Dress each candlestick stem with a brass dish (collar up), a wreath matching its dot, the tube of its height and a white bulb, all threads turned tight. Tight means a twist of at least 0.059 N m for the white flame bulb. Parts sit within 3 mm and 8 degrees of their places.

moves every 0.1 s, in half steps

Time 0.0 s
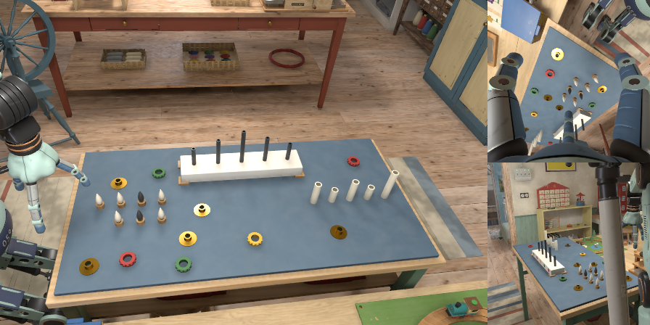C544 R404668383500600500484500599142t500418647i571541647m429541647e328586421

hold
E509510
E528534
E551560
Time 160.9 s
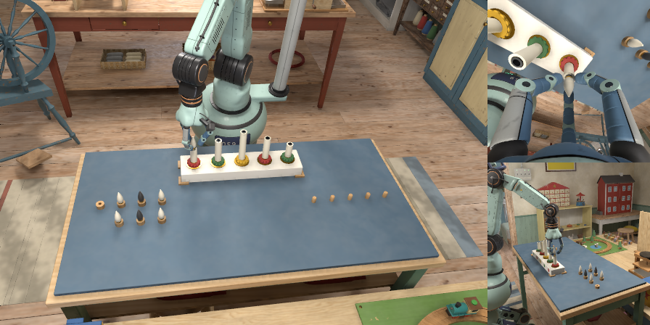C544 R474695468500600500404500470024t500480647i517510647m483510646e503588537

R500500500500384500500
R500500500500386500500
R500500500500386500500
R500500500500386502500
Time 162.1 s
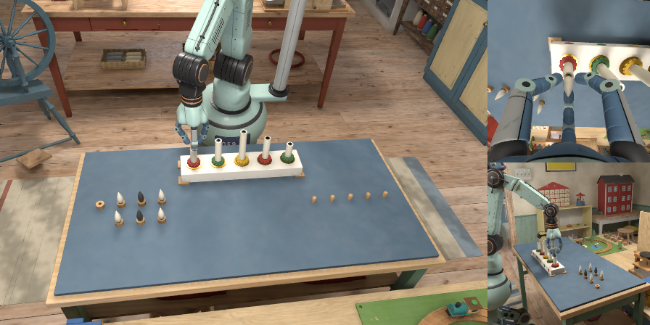C544 R474695468500600500595500468024t500480647i517510647m483510646e503588537

R500500500500384500500
R500500500500386500500
R500500500500386500500
R500500500498392500500t500505500i495497500m504498500
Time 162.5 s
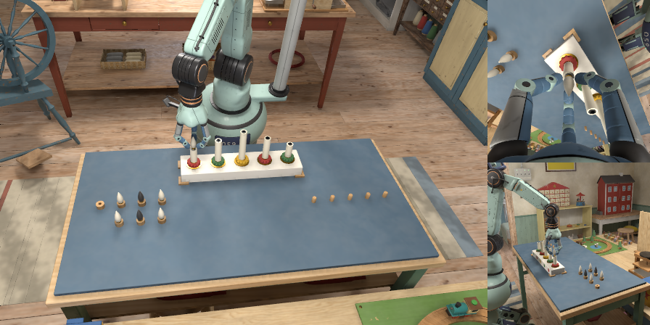C544 R474695468500600500579499561023t500480647i517510647m483510646e503588537

R500500500498424500500
R500500500500460502500t500505500i495497500m504498500
R500500500500484502500t500501500i499499499m504498500
R500500500500496500500m504498500
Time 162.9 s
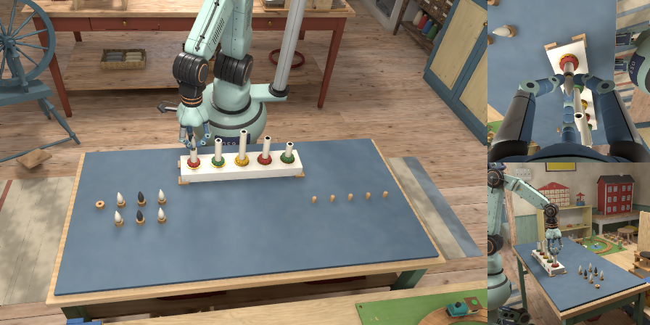C544 R474695468500600500559500581016t500484647i514509647m487508647e503588537

Rt500502499i497498498m501500499
Rt500506497i492495496m505497497
R500502500500508500500t500509496i489493495m508495495
R500502500500546500500
R500500500500588500500
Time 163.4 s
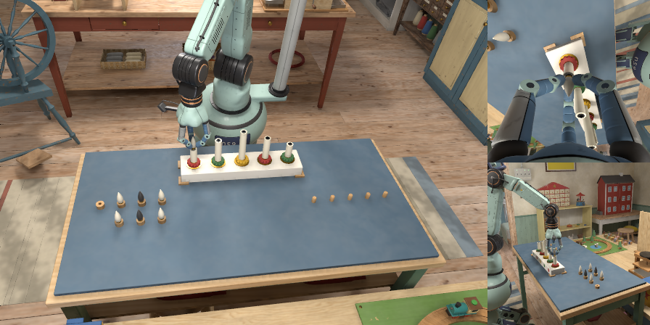C544 R474696468500600500570500571013t500485646i513508647m487507646e503588537

R500500500500608498500i490494495m509495495
R500502500500610498500t500509496i488493494m510494494
R500502500500608500500t500510496m511494494
R500500500500610500500i487492493m511493494
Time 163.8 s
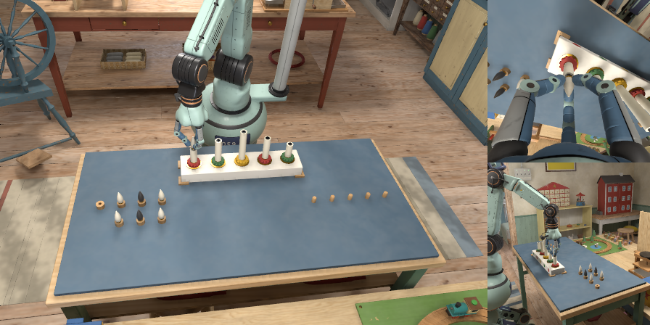C544 R474696468500600500600500497013t500485646i512507647m488507646e503588537

R500500500500610498500
R500502500500612498500t500510495
R500502500502610500500
R502500500502610500500
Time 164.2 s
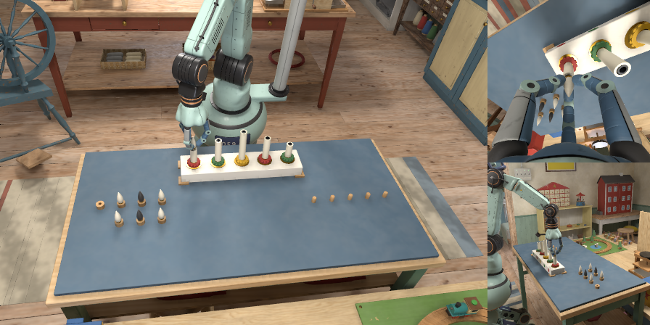C544 R474696468500600500564500423013t500486646i512508647m487507646e503588537

R502500500500610500500
R500500500500610498500
R500500500500610498500
R500502500500612500500
